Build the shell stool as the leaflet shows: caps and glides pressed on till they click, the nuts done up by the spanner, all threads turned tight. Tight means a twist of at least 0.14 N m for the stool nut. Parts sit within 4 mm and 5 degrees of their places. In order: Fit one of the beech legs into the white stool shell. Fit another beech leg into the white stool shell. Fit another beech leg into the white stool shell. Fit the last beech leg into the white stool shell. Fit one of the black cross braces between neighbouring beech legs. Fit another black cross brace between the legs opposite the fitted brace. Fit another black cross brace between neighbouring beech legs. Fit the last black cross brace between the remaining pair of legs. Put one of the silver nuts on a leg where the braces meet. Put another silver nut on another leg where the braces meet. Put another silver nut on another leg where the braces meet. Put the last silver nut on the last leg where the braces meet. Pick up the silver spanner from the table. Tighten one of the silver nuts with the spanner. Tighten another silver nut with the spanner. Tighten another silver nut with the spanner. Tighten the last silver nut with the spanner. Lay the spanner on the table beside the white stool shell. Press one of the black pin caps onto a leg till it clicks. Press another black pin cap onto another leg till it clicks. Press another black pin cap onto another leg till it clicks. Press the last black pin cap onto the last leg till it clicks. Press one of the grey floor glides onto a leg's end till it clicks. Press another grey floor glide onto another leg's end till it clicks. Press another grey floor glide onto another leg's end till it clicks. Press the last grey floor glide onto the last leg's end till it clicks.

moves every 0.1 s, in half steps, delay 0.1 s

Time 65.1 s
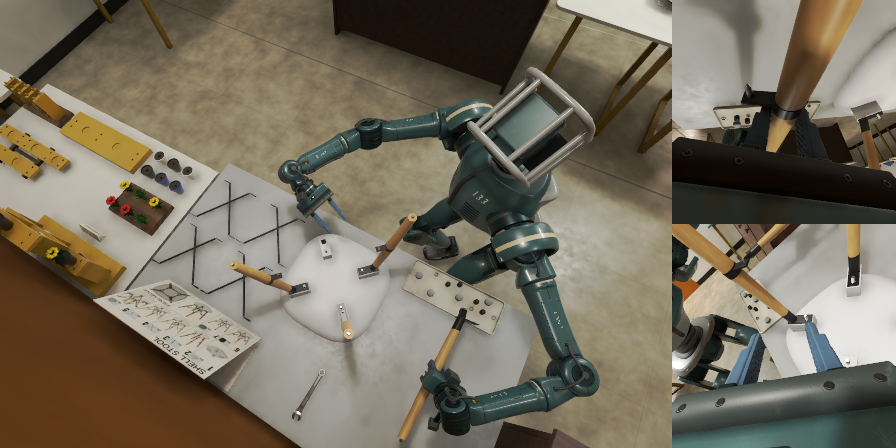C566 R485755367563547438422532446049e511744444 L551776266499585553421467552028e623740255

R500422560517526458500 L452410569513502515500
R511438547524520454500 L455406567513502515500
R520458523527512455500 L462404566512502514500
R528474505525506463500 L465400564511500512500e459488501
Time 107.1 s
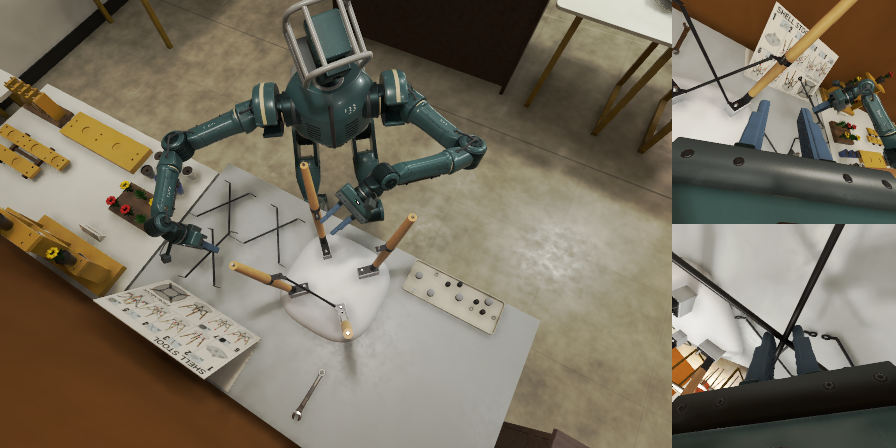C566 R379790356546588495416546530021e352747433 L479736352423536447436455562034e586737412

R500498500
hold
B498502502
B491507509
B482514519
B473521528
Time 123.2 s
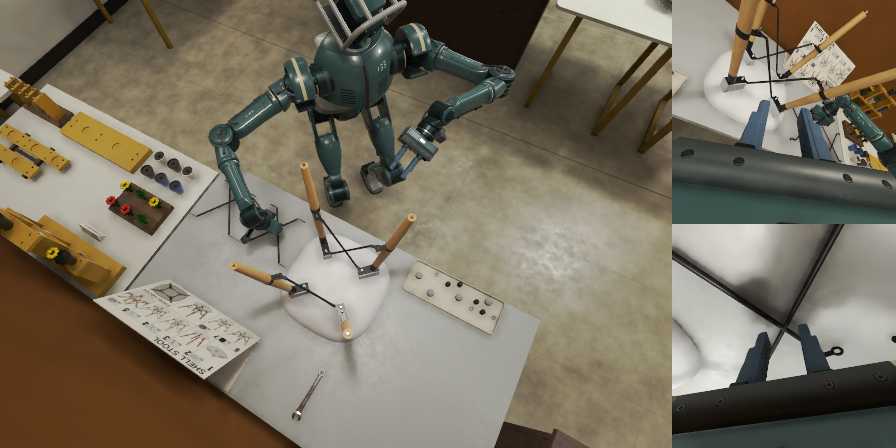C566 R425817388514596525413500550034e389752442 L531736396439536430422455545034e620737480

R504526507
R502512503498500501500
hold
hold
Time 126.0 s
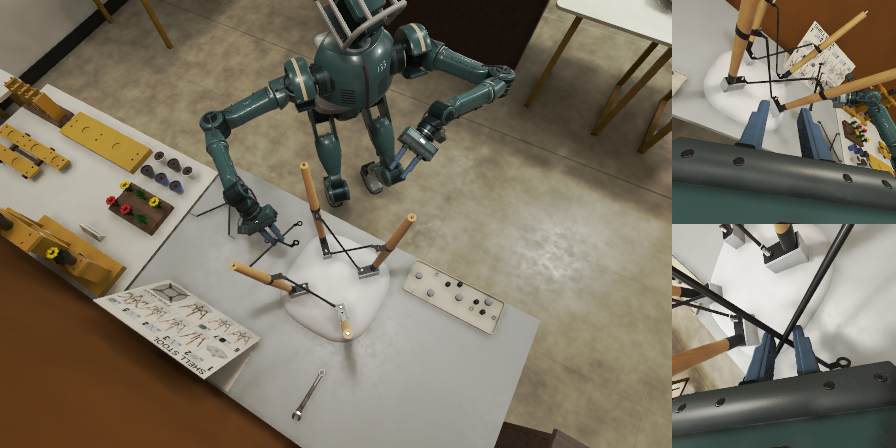C566 R437779357552572454415536461021e381745453 L531736396439536430422455545034e620737480

R523424468443474489500
R525418476442474492500
R531418482442476492500
R544430480445476488500
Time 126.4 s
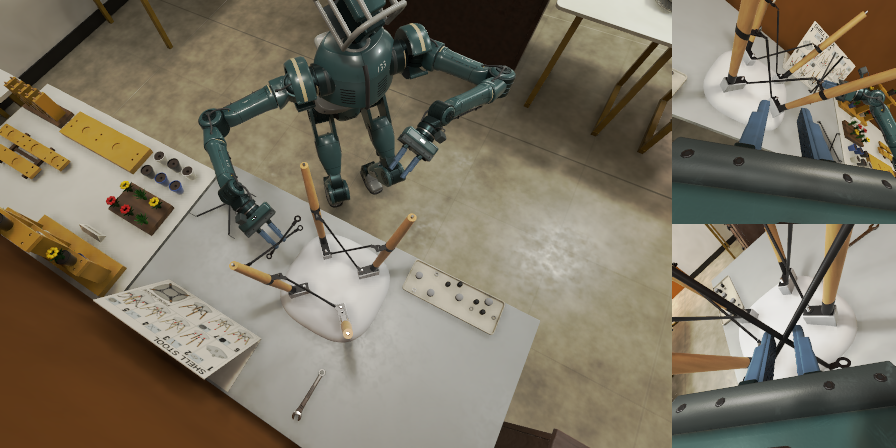C566 R443762351567544440428519433021e381745454 L531736396439536430422455545034e620737480

R555452475453474486500e517516469
R567492468463474484500e535536448
R573526463472476484500
R559566471486482487500
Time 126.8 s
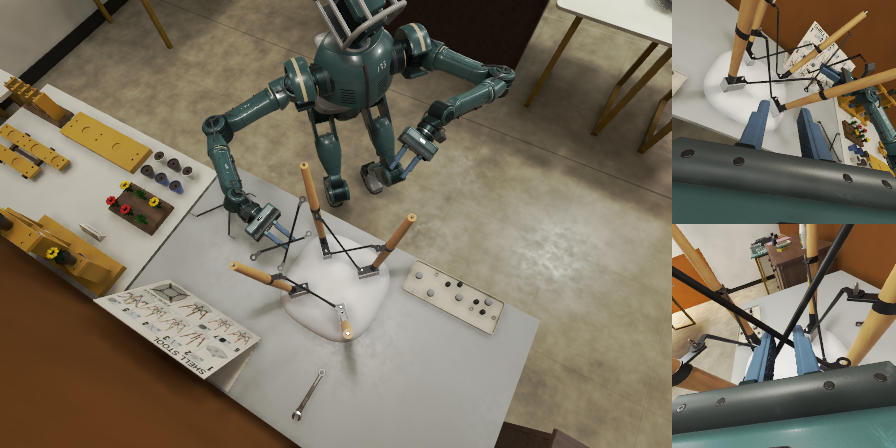C566 R456756345582517445444502417021e388753444 L531736396439536430422455545034e620737480

R537582481493488492500
R518576492496494498500
R508560498499498498500
R503532501
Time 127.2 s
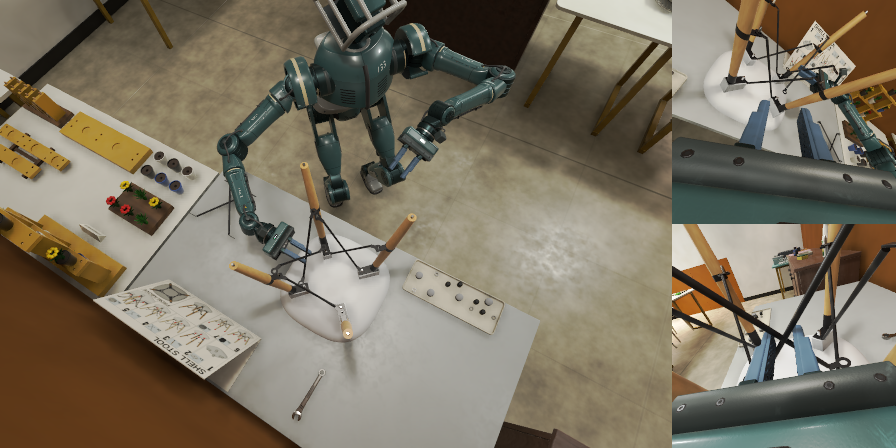C566 R463772341587509451450500413021e394763439 L531736396439536430422455545034e620737480

R500510500
hold
hold
R500500500
R501504502
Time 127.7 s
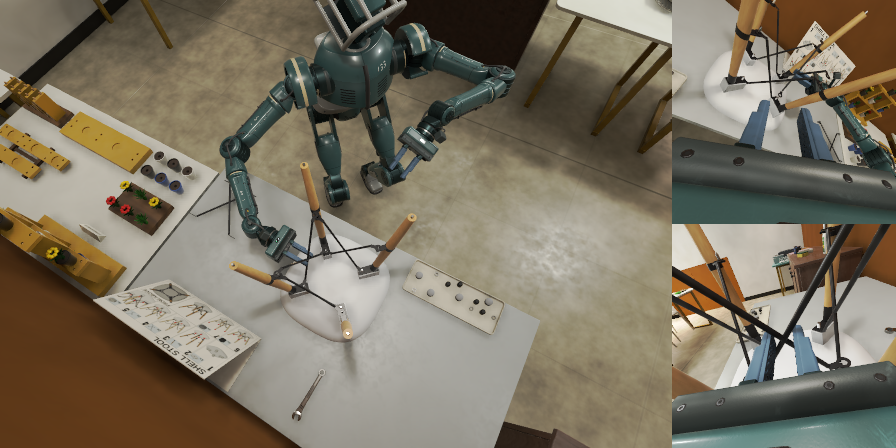C566 R463775341587509451451501413021e394764439 L531736396439536430422455545034e620737480

R502508503
R503508505498502501500
R502510503
R501510502500500500500
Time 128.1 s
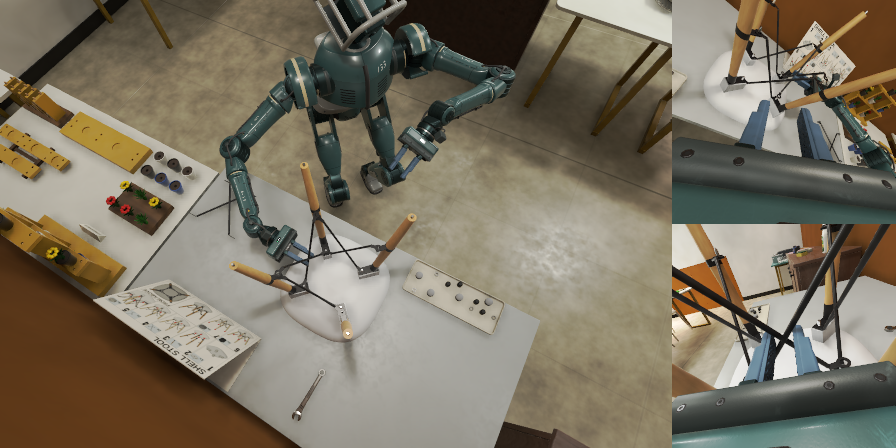C566 R464777342586509450450500414021e394765440 L531736396439536430422455545034e620737480

R500510500
R500512500
R500512500
R501512502
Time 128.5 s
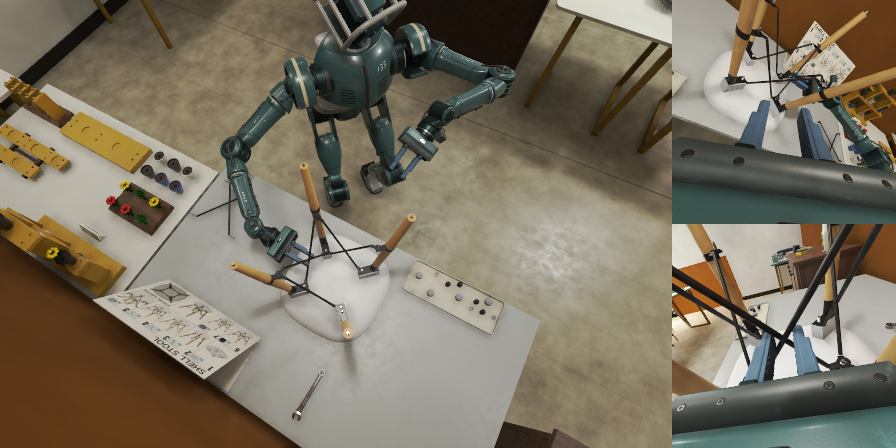C566 R464779341586509450450500413021e394766440 L531736396439536430422455545034e620737480

R500510500
R500510500
R500510500
hold
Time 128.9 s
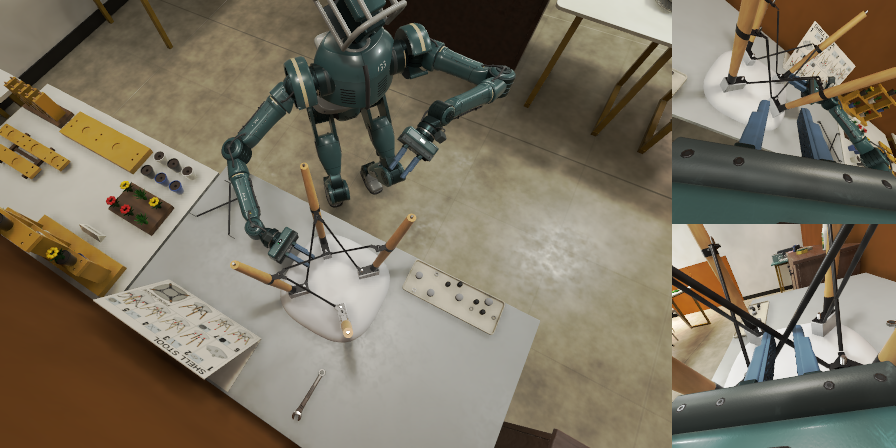C566 R464781342586509450450500413021e395767440 L531736396439536430422455545034e620737480

R500500500
hold
hold
hold
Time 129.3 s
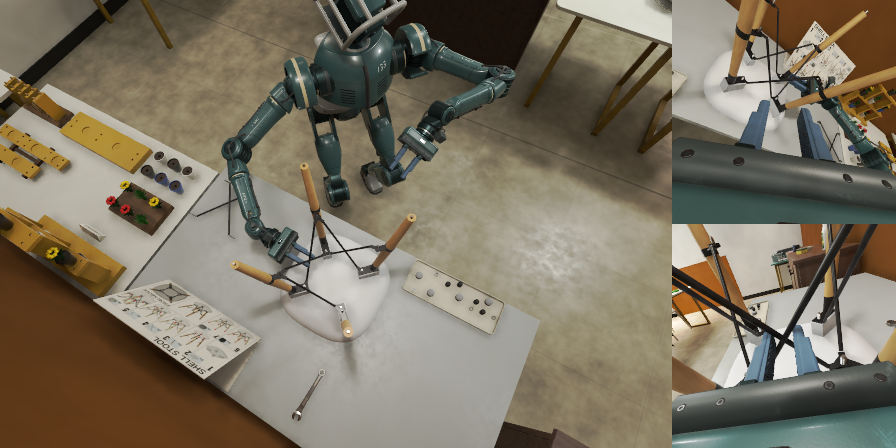C566 R464781342586509450450500413021e395767440 L531736396439536430422455545034e620737480

hold
hold
R500500500500500500512
hold
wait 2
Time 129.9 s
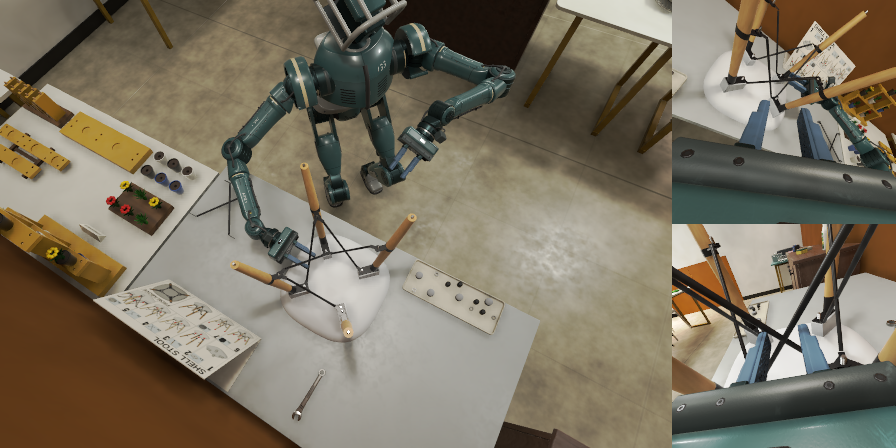C566 R464781342586509450450500413033e395767440 L531736396439536430422455545034e620737480

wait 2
R476496514
R449496527503500501500
R431506528515504505500
R427520521532508512500
